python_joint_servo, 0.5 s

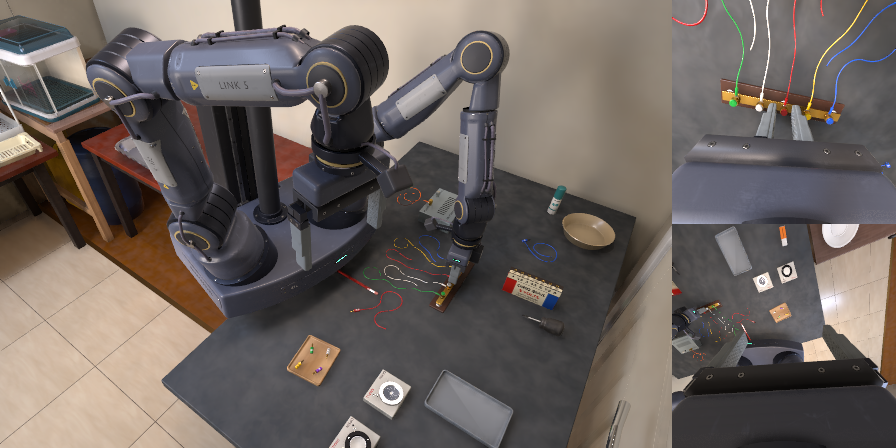R joints -37 15 -12 70 -15 103 22, 415 -150 486, 0 0 -100, 0 -100 0, 110. L joints 16 36 -3 122 -51 23 -129, 357 293 40, 0 0 -100, -37 93 1, 22. Torso joints 585. Base. Camera 723 -421 882, -56 48 -67, 64 77 1
right.servo_j([-0.638, 0.264, -0.216, 1.227, -0.269, 1.797, 0.383])
right.gripper.move(0.110)
left.servo_j([0.285, 0.634, -0.056, 2.136, -0.890, 0.393, -2.255])
left.gripper.move(0.022)
torso.move(0.585)
base.move(0.000, 0.000, 0.000)

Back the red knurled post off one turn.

left.servo_j([0.284, 0.634, -0.059, 2.137, -0.886, 0.387, -2.241])
left.gripper.move(0.000)
